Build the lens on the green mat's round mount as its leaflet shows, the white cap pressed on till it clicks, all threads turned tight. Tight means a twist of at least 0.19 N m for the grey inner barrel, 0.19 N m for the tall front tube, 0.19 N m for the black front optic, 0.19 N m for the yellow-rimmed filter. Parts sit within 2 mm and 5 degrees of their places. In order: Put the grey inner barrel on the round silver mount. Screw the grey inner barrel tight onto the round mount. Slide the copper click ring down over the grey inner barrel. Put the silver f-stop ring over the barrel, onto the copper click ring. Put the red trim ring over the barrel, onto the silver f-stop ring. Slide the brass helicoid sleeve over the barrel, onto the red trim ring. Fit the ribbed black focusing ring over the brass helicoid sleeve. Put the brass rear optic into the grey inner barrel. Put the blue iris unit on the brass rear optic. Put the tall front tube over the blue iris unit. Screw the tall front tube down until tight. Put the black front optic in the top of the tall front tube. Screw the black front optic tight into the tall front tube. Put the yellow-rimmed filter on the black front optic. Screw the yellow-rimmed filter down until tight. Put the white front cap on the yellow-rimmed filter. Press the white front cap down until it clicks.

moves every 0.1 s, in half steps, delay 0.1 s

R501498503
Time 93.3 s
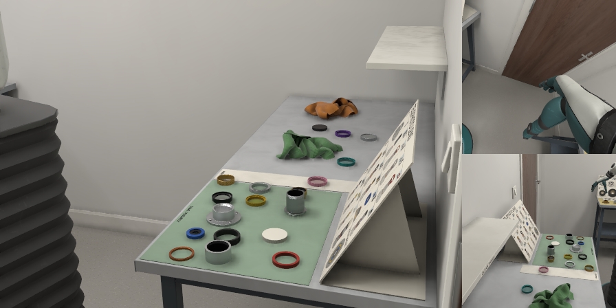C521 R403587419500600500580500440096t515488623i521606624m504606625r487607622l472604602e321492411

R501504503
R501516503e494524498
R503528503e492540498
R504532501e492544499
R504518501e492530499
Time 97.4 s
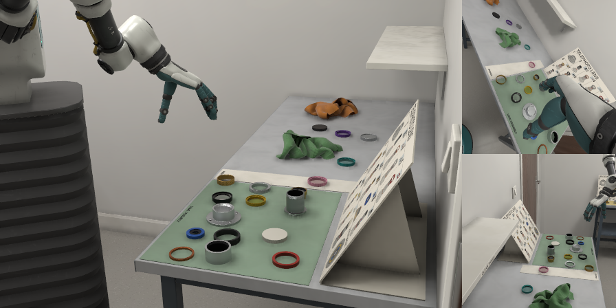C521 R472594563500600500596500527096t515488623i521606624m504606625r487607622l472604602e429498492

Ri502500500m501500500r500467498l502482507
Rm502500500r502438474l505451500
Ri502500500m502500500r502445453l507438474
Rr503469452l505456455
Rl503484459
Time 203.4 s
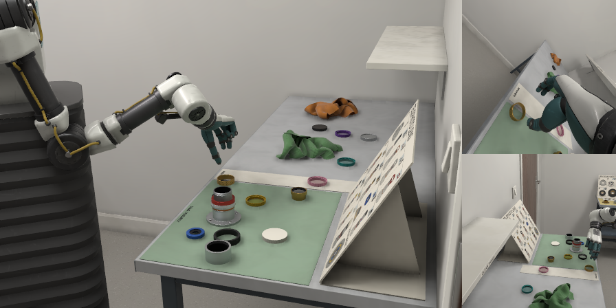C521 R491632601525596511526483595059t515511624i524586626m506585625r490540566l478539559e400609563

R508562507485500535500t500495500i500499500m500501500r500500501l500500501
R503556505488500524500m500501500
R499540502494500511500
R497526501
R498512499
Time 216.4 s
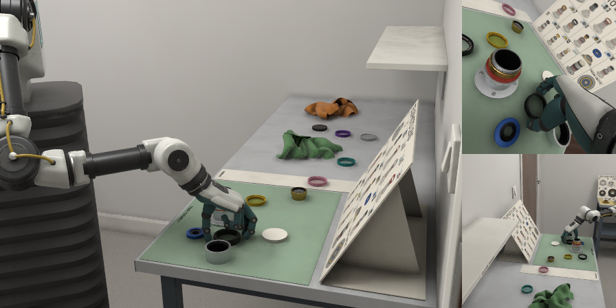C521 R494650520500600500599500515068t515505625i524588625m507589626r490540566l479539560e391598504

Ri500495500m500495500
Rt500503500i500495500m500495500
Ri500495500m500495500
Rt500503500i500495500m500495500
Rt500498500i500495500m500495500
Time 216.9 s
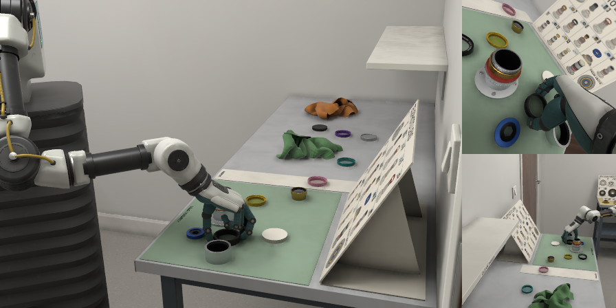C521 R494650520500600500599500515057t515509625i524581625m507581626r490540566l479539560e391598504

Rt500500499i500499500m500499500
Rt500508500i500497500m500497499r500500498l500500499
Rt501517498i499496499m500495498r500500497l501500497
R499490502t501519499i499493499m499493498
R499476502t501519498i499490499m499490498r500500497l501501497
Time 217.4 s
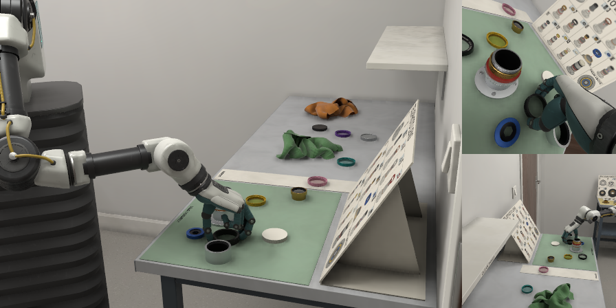C521 R494650520500600500599500515054t515510624i524578625m507579625r490540565l479539558e391598504

R498456506m500489498r500500497l501501497
R498436514
R498420533t500518498r500500497l500500498
R495418555500498500500
R495426576r500501497l500500498
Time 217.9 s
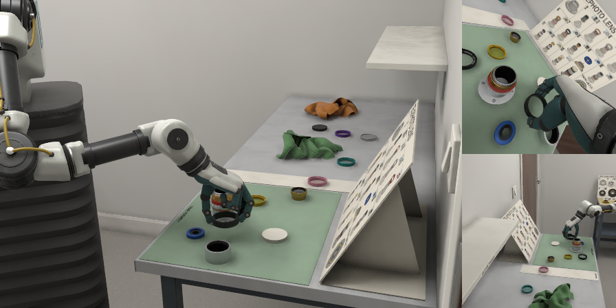C521 R494638523500600500599500515053t516510624i524578626m506579625r490540560l479540554e392595499

R494446591
R495470589499498502500
R495490576r500501498l500501499
R496504551
R496512524
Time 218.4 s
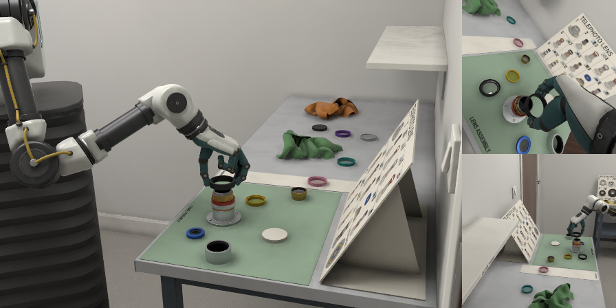C521 R493626543500600500599500517053t515510624i524578626m507579625r490541557l479540552e396606520

R498512506r499501499l500501499
hold
hold
hold
hold
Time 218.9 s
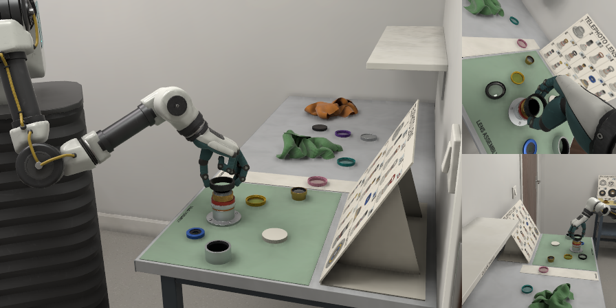C521 R492629546500600500599500517053t515510624i524578626m507579625r490542556l478542551e396608525

hold
R499500504503500499500
R499502502504500499500
R499504502503500499500
R499502502
hold
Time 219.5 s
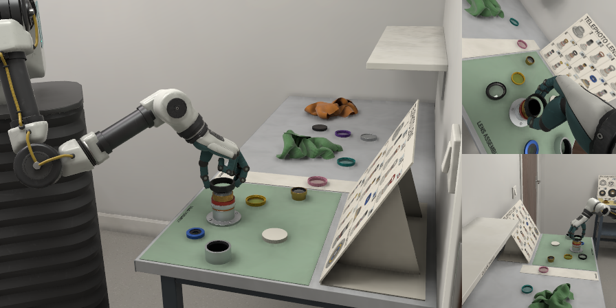C521 R492630546500600502599499517053t515510624i524578626m507579625r490542556l478542551e395607524

R499498502
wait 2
R500500500
R500502500
R500502500
R497504501
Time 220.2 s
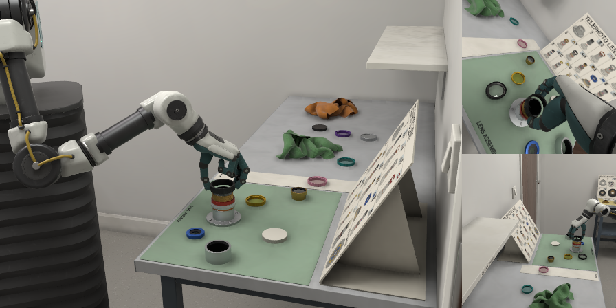C521 R493631546501600502599499517053t515510624i524578626m507579625r490542556l478542551e395607524

R497504501
R499504502
R499504502
R499504504
R499504502
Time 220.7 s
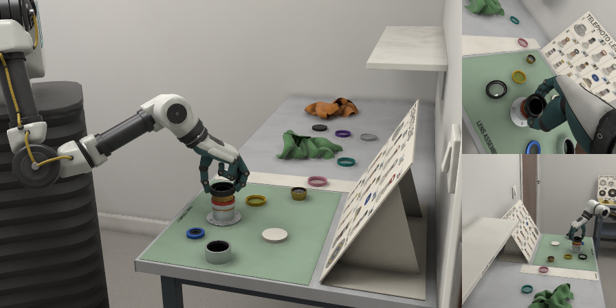C521 R492633546500600501599499517053t515510624i524578626m507579625r490542556l478542551e394608524

R499504502
R499506502
R499508502
R499508502
R499506502
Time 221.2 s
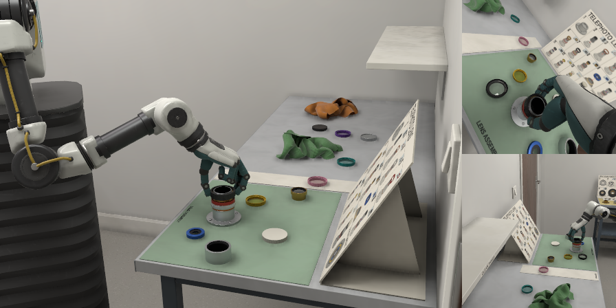C521 R493635546500600501599499517053t515510624i524578626m507579625r490542556l478542551e393608525

R499504502
R497502501
R497500501
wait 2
Rt501509499i499495499m500495499
Rt499500500i500499500m500499500
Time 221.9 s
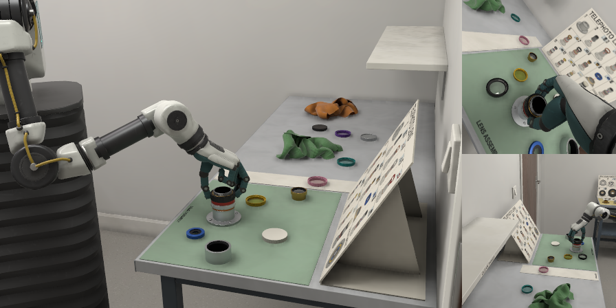C521 R493636546501600501599499517053t515510624i524578626m507579625r490542556l478542551e393608525

Rt500498500i500502500m500502500
Rt500497500i500505500m500505500
Rt500493500i500511500m500510500r500499502l500499501
Rt500494500r501497503l501497503
Rt500499500i500505500m500505500r500498506l501498505
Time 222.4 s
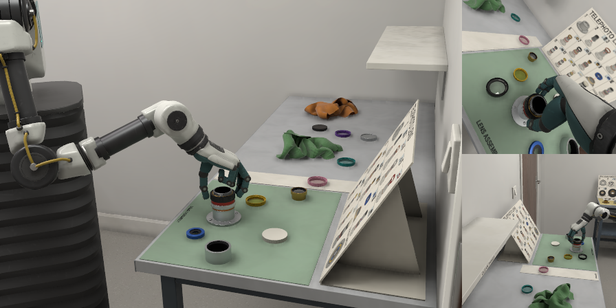C521 R492636546500600501599499517067t515504624i524586626m507586626r490542557l478541551e393608525

Rm500501500r500499504
Rr500500503
Rr500500502l500500502
R499488504r500500502
R499474502r500500502l500500502
R508456507501500496500r500500502
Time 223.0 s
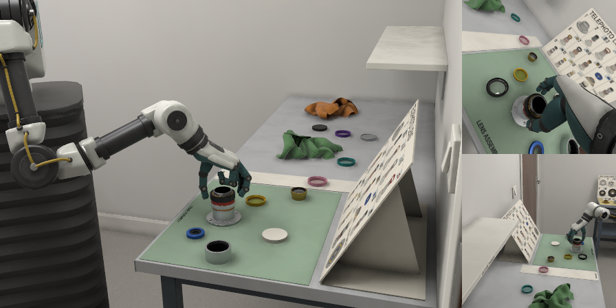C521 R492636546500600502599499517069t515505624i524588626m507589625r490540563l478539557e393608525

R522444516501500490500r500500502l501500502
R541446528502500480500r500500502
R561458540504500468500
R573472549505502459500
R578482552505502453500
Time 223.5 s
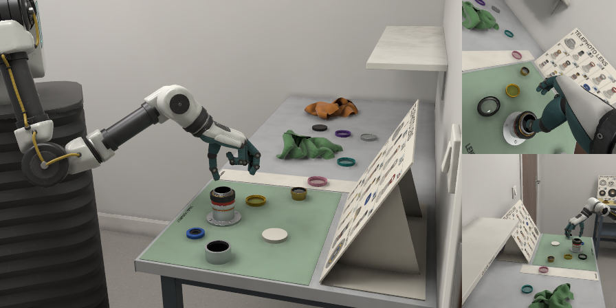C521 R501624551514599504597485517069t515505624i524588626m507589625r490540566l479539559e398609531

R578488552506502449500
R578492552506502449500
R576496550505502453500
R575498547505502458500
R566500542505500466500
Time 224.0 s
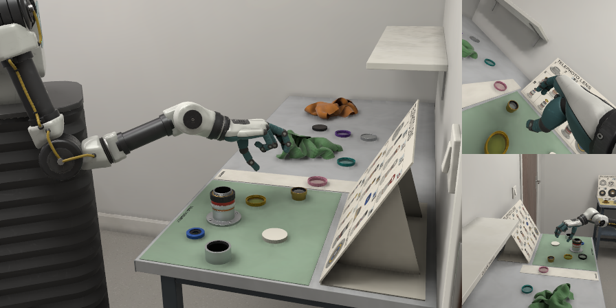C521 R523621564553584508583446513069t515505624i524588626m507589625r490540566l479539559e401610548

R552502535503500478500
R532502525502500488500
R513500513500500494500
hold
hold
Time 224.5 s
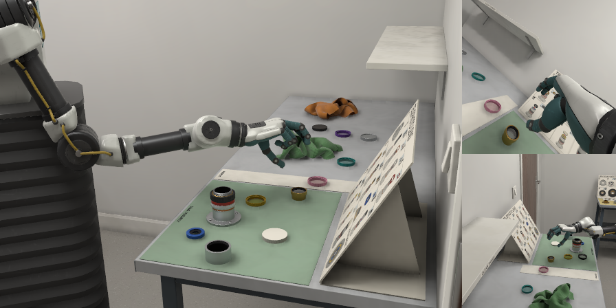C521 R536621572568573509572432512069t515505624i524588626m507589625r490540566l479539559e408608555

R498496499
R502504501500500506500t500505500i500496500m500495500
R510516501499500516500
R516528503495500528500t500505500i500496500m500495500
R518534504493500540500t500505500i500496500m500495500
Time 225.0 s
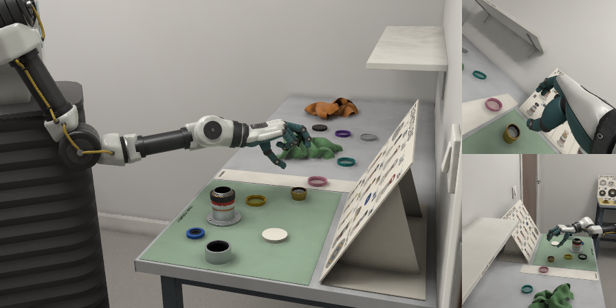C521 R537623572564576509575435512062t515508624i524585626m507585626r490540566l479539559e410607555

R515538505493500548500i500496500
R513538504494500553500t500502500i500499500m500499500
R510540503493500554500t500511499i499495500m500494499r500500498l500500499
R510540503491500554500t500504500i500497500m500497500r500501500l500501500
R506544502494500546500t501514498i499492499m500492498r500501498l500500498
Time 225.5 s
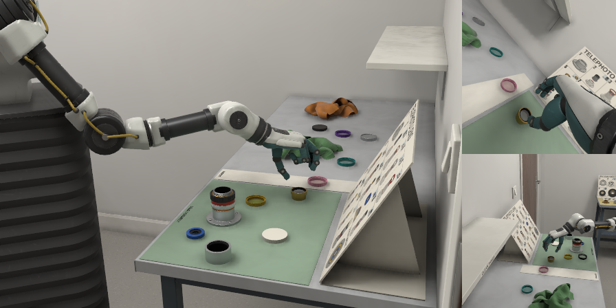C521 R540635573526596504595473515051t515514624i524581626m507580625r490540566l479539559e425599559

R504544501495500534500t500495500i500501499m500502500r500500501l500500501
R500540500496500520500i500502500
R497526501m500505501
R495516503
hold
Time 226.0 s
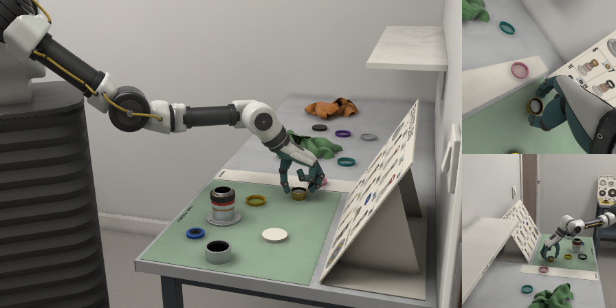C521 R540647573500600500599500516049t515515624i523579625m507579625r490540566l479539560e438588562

R497498501
hold
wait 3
R497494501
R496494501
hold
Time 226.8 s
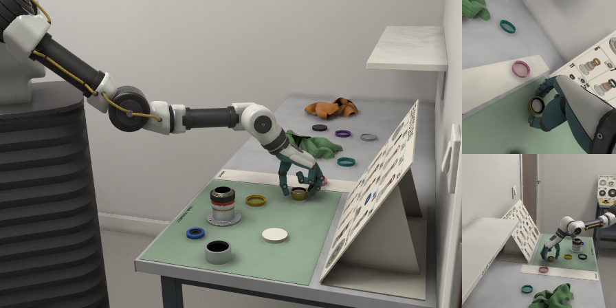C521 R540648573500600500599500516051t515514624i523579625m507580625r490540566l479539560e438588563

hold
hold
Rt500506500i500495500m500495500
hold
Ri500495500m500495500
Rt500504500i500495500m500495500
